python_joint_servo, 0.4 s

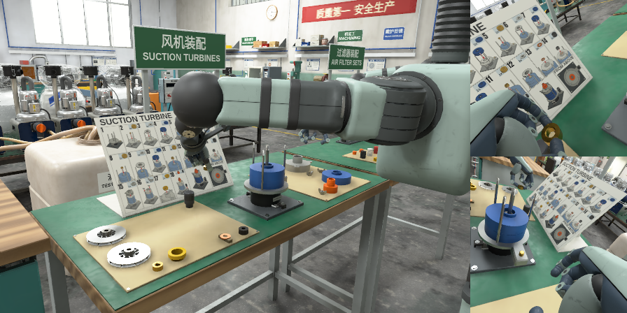R joints 115 62 57 99 37 -32 -72, 485 -219 155, -28 33 -90, 75 66 0, 28, tips 13 12 90, 13 67 91, 5 37 62, -8 34 55. L joints 95 53 78 93 39 -6 -55, 571 178 126, -12 -40 -91, -96 29 0, 9, tips 14 -24 91, 15 -53 92, 5 -38 53, -9 -36 47. Torso joints 742. Base. Camera -164 769 416, 70 -67 -26, -69 -73 1
right.servo_j([2.006, 1.081, 1.002, 1.724, 0.640, -0.555, -1.264])
right.gripper.move(0.028)
right.move_thumb(0.013, 0.012, 0.090)
right.move_index(0.013, 0.067, 0.091)
right.move_middle(0.005, 0.037, 0.062)
right.move_ring(-0.008, 0.034, 0.055)
left.servo_j([1.664, 0.929, 1.364, 1.615, 0.674, -0.113, -0.965])
left.gripper.move(0.009)
left.move_thumb(0.014, -0.024, 0.091)
left.move_index(0.015, -0.053, 0.092)
left.move_middle(0.005, -0.038, 0.053)
left.move_ring(-0.009, -0.036, 0.047)
torso.move(0.742)
base.move(0.000, 0.000, 0.000)

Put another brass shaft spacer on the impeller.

right.servo_j([1.950, 1.158, 0.877, 1.534, 0.603, -0.693, -1.501])
right.move_thumb(0.013, 0.011, 0.090)
left.servo_j([1.764, 0.801, 1.377, 1.649, 0.734, -0.270, -1.008])
left.gripper.move(0.000)
left.move_thumb(0.016, -0.036, 0.086)
left.move_index(0.017, -0.041, 0.086)
left.move_middle(0.005, -0.037, 0.052)
left.move_ring(-0.009, -0.036, 0.046)
